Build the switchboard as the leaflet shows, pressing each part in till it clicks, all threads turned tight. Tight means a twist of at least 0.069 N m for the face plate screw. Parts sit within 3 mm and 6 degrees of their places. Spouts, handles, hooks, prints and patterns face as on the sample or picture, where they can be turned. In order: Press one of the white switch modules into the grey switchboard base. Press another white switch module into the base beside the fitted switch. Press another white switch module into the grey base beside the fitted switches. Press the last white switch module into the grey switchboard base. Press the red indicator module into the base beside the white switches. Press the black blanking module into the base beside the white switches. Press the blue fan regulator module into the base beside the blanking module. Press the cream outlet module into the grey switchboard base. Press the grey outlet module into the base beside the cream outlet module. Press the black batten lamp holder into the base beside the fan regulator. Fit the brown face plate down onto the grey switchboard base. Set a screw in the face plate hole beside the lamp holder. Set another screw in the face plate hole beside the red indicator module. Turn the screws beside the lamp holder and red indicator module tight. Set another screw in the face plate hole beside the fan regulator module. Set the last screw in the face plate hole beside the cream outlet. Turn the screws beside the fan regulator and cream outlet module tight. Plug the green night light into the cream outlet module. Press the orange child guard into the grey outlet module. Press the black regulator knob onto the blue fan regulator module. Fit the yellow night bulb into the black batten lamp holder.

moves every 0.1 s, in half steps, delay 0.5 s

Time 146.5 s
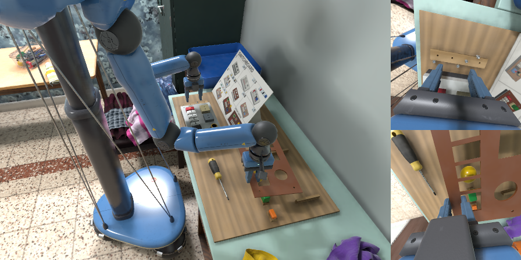C544 R545691380500600499599500512026e470653398 L494705517500600500597500523060e415656506

R432504570502496501500
R439502575502496501500
R444502578503496499500
R449504582504496499500
R456504587504496501500
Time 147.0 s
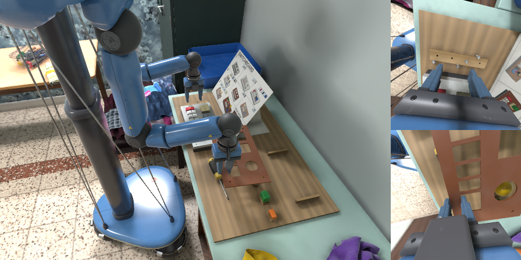C544 R518693394500600499599500515026e439655404 L494706517500600500597500523060e415656506

R461504590502496501500
R465504592503496499500
R469504593504496499500
R474502590
R476502583504498501500
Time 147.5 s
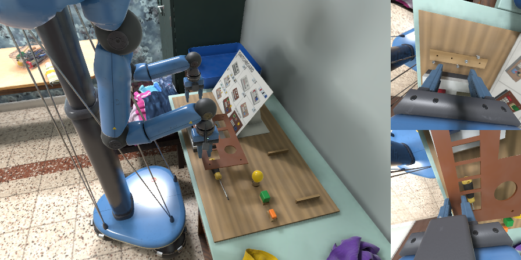C544 R502694415500600499598500519026e427653396 L494706517500600500597500523060e415656506

R483502570
R489502553503498499500
R496500532503498499500
R499498516
hold
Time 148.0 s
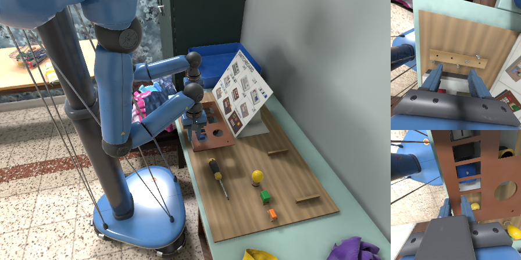C544 R493695440500600499598500522026e435654390 L494706517500600500597500523060e415656506

R499498502
hold
R500498500503498499500
hold
R500498500503500499500
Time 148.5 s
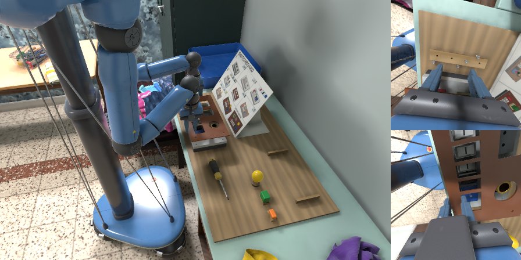C544 R491695449500600499597501523026e439655392 L494706517500600500597500523060e415656506

R500500500
R499510502
R499522502
R500526500
R500524500
R500516500
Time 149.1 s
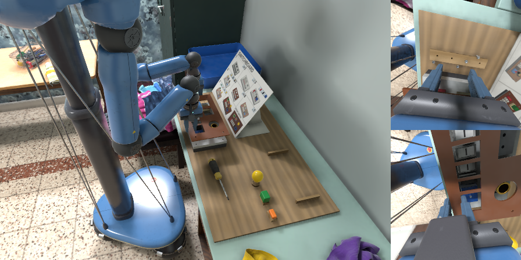C544 R491695450500600500597500524026e439655392 L494706517500600500597500523060e415656506

R500510500
hold
R500502500500500500510
R500502500500500500509
hold
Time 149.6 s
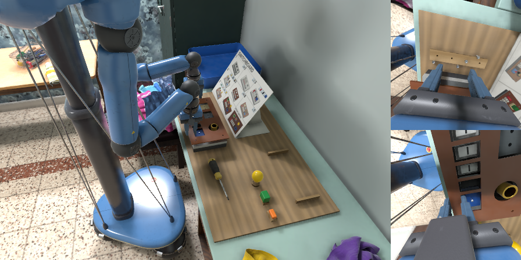C544 R491701450500600500597500524026e438654391 L494706517500600500597500523060e415656506

hold
hold
hold
hold
hold
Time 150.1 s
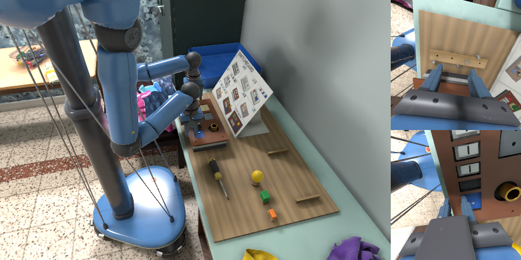C544 R491703450500600500597500524036e438654391 L494706517500600500597500523060e415655506

R501482498
R506464496
R527456482
R550456464500500500525
R568472449
R577494441
R574520443
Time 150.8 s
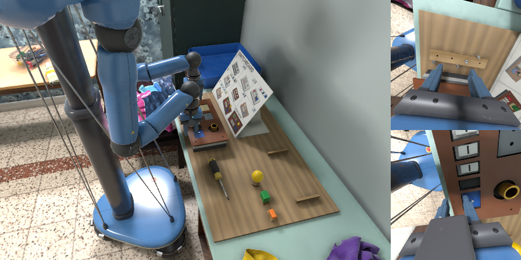C544 R491700449500600500597500524035e438654391 L494706517500600500597500523060e415656506

R563542451
R540552469
R518550485
R506534494
R503516499
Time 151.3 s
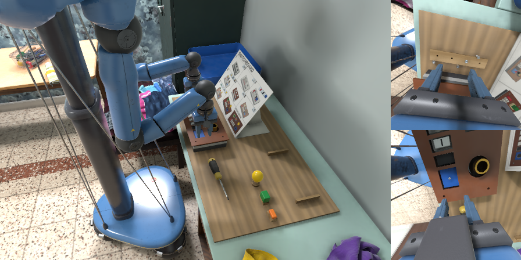C544 R507694437500600501597500524046e440655397 L494706517500600500597500523060e415656506

R500506500
hold
R500500500
hold
hold
